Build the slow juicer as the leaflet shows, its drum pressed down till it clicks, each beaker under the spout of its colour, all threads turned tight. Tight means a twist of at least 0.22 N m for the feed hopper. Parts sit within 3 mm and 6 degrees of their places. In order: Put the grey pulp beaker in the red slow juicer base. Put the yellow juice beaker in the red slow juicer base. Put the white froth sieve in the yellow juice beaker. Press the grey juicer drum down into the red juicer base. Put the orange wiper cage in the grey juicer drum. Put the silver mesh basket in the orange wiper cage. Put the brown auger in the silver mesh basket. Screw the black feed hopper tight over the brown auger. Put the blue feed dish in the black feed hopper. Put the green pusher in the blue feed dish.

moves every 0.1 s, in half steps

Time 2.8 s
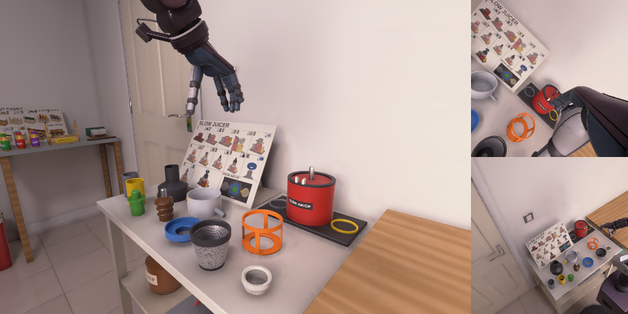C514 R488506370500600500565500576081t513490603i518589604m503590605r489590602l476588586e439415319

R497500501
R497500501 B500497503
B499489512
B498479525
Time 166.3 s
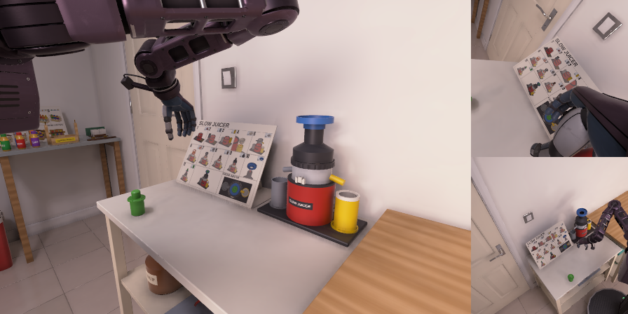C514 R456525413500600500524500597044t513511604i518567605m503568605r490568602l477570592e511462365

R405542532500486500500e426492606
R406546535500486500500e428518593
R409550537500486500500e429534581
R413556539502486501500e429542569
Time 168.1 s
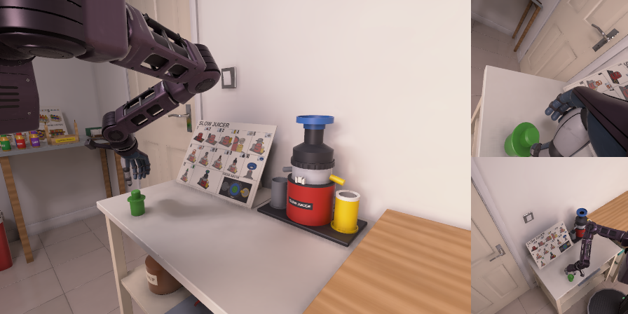C514 R418562431500600500497500600044t513511604i518567605m503568605r490568602l477570592e477485397

hold
hold
R499516497t500503500i500499500r500498500l500498500
R499532497t500508500i500497500m500498500
R498538499t500503500i500499500m500499500
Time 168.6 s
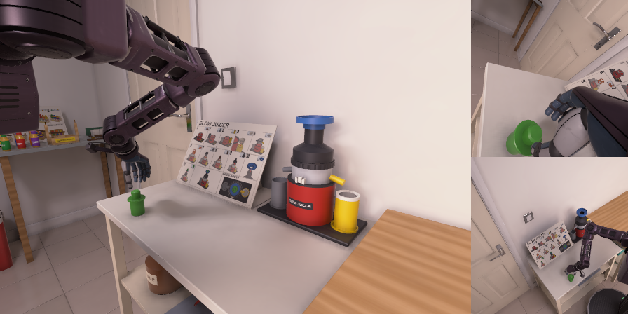C514 R418566430500600500497500600041t513513604i518566605m503568605r490567602l477568592e477488397

R498536499t500508499i500495500m500497500
R498532499500500500500t500497500i499500500m500499500
R498528499
R498516499i500502500
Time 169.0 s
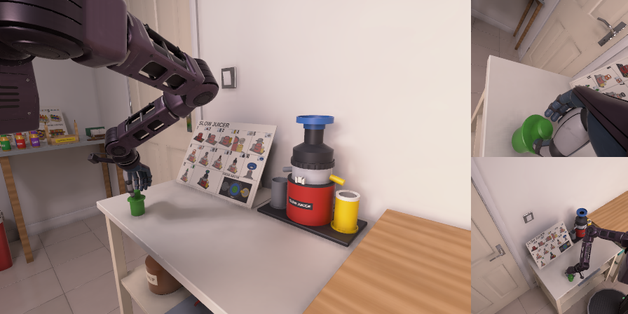C514 R418573430500600500497500600037t513515604i517564605m504566605r490566602l477568592e476493396

R496504498500500500500
hold
R498500499t500506500i500494500m500494500r500494500l500495500
Rt500512500i500488500m500488500r500488500l500489500
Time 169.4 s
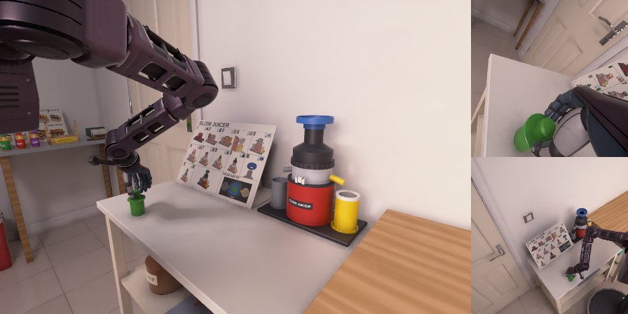C514 R418574430500600500497500600035t513515604i518563605m504563605r490563602l477566592e476494396

Rr500488500l500489500
Rt500511500i500489500m500488500r500488500l500489500
Rt500501500i500499500m500501500r500496500l500495500
Rt500507498i500497499m500500499
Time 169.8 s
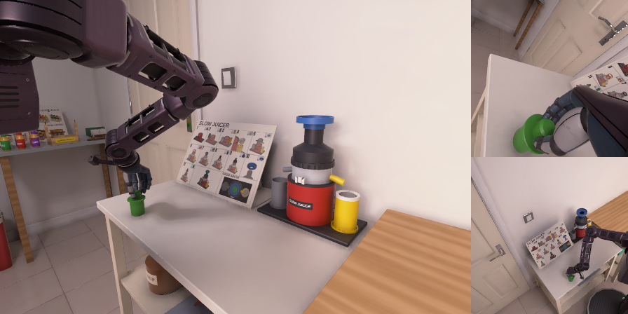C514 R418573430500600500497500600024t513520605i518556606m503556606r490551602l476554592e476494396

Rt501514496i499495498m500500498
Rt501515495i499493497m500497498
Rt501515495i499490497m500494498r500498500l500498500
Rt501514496m500493498
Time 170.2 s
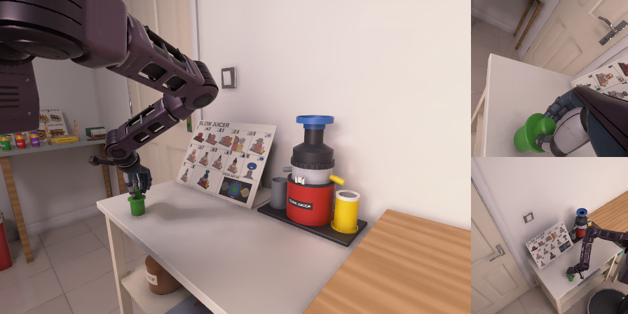C514 R418574430500600500497500600022t513523604i518557605m503557605r490552602l476553592e476494396

hold
Rr500499500
hold
R498496499
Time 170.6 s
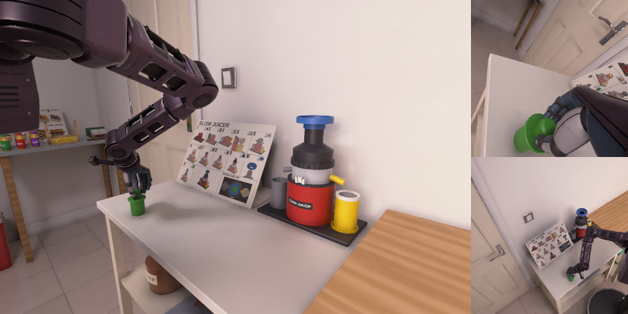C514 R418574430500600500497500600021t513522604i518557605m503556605r490550602l476552592e476494396

R498478499e500478504
R498458499
R496438498
R501424498500502500500
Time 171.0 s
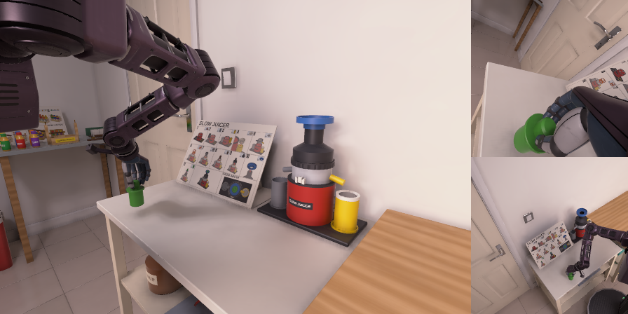C514 R418563430500600500497500600021t513522604i518557605m503556605r490550602l476552592e477488397

R514408498498504499500e523428498
R529402497498506499500e535422489
R552410495500506500500
R575424494500504500500e569438452
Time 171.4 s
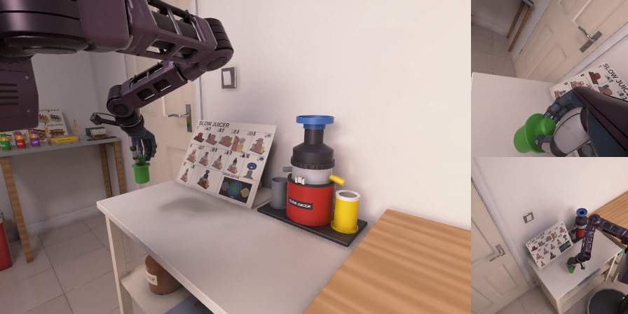C514 R427544430500600500501500600021t513522604i518557605m503556605r490550602l476552592e485473394

R591436493501504498500e573440441
R597444491501506498500
R597450491498506499500
R597452491498504499500
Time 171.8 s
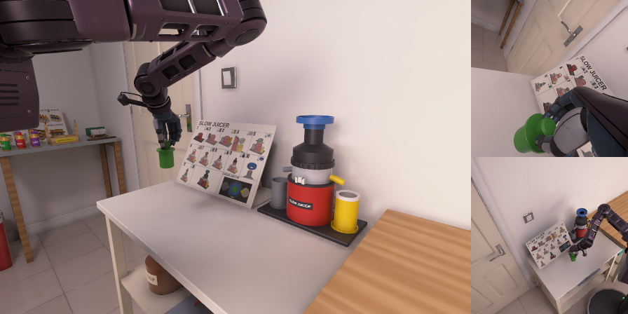C514 R448532428500600500505500600021t513522604i518556605m503556605r490550602l476552592e501463379

R598450492500504500500e556468412
R598450492500506500500
R597450491498506499500
R598450492498506499500e541506411
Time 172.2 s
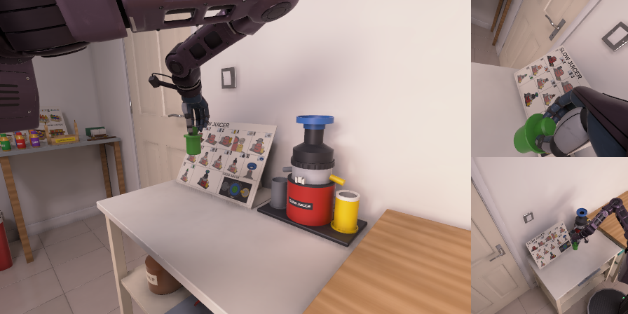C514 R467523427500600500508500600021t513522604i518556605m503556605r490550602l476552592e513458360

R598450492
R598450492501504498500
R598450492501506498500
R596450493499506497500
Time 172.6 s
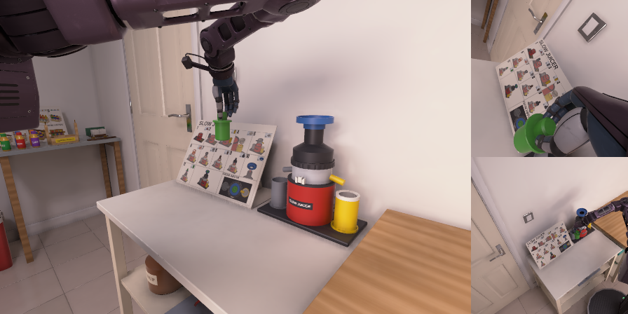C514 R489513425500600500512500599021t513522604i518556605m503556605r490550602l476552592e519460343

R596450493498504499500
R598452494500504500500
R598450492501506498500
R597450491499506497500
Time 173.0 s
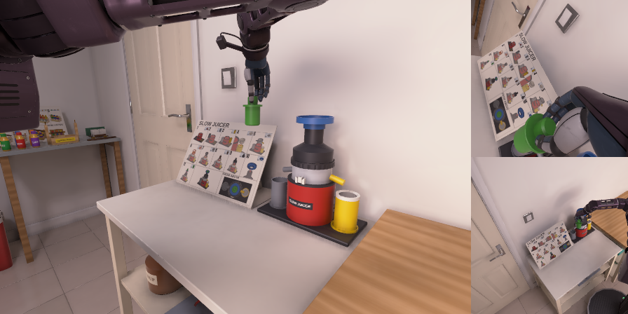C514 R513501423500600500516500599021t513522604i518556605m503556605r490550602l476552592e520462335

R597450491499506497500e499492488
R596452493e497486496
R598450494501504498500
R598452494500506500500
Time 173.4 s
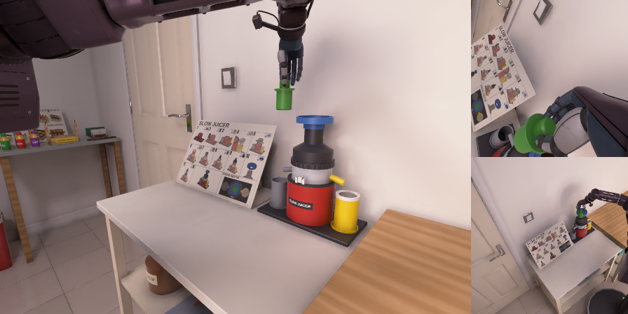C514 R535490422499600500519500598021t513522604i518556605m503556605r490550602l476552592e520460334

R596462493498506499500
R587480493499504497500
R565512495499504497500
R542540497499504497500
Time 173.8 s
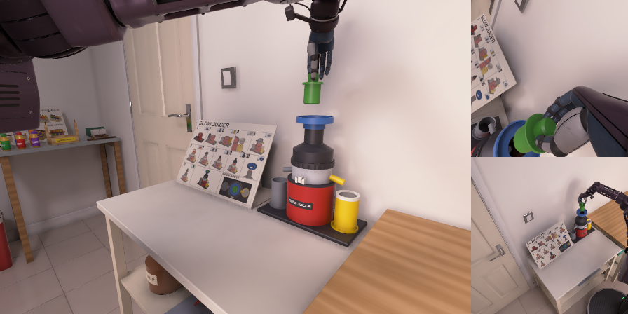C514 R551488421499600500522501598021t513522604i518556605m503556605r490550602l476552592e519458340

R519548498
R503542499501502498500
R496524498
R496508498
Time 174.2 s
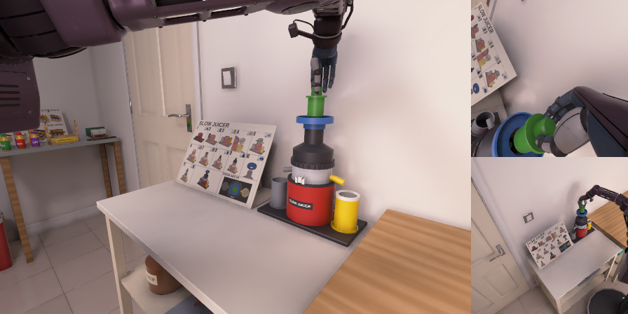C514 R554497421500600500523500597021t513522604i518556605m503556605r490550602l476552592e519461339

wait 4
R496498500
hold
hold
hold
R496500498
R495504497503500499500
